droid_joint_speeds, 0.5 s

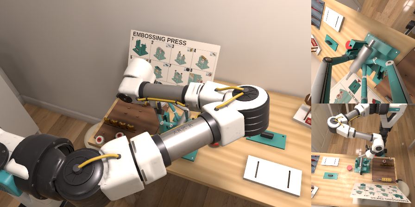R joints 97 51 -109 136 72 -102 -3, 460 -269 114, 13 -43 -90, 5 90 -42, 21, tips 0 -31 199, 4 9 195, -5 8 195. Torso joints 373. Base. Camera -126 -468 936, 59 30 -75, 35 -93 -9

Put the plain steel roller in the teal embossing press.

[0.13, 0.12, 0.23, -0.06, 0.40, 0.06, -0.14, 0.76, 0.000, 0.000, 0.000, 0.003, 0.003, 0.001, -0.004, 0.001, 0.002, 0.000, 0.000, 0.000, 0.000]
